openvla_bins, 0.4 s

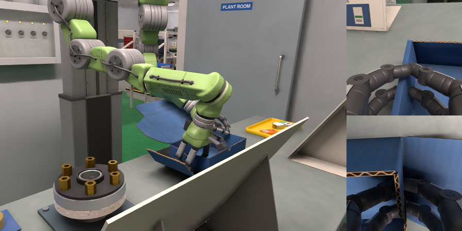R 46 153 825, -24 87 42, -66 18 -73, 0, tips 18 -8 143, 18 4 142, -18 7 143, -18 -5 143. L 188 70 983, 73 65 -19, -51 34 -79, 0, tips 18 11 143, 18 1 138, -18 -11 145, -18 12 144. Base. Camera 1269, 5 -96 -27

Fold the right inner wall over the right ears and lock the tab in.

128 128 128 128 128 128 0 128 128 128 128 128 128 128 128 128 128 128 128 128 128 128 128 128 128 24 128 136 131 128 118 132 128 118 133 128 138 133 128 128 128
